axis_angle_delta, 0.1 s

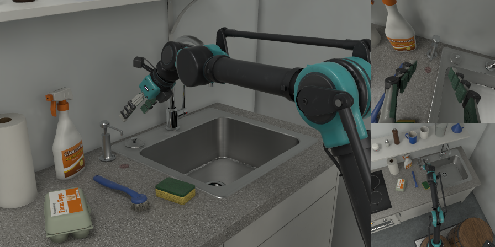R 50 -915 1104, 5 -69 -73, -100 -6 0, 72. Camera 850 62 1561, -67 -65 -37, -69 72 -2

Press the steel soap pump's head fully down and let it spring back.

position: -0.3 3.6 0.7; rotation: 0.63 0.78 -0.01 0.5; gripper: 10.5
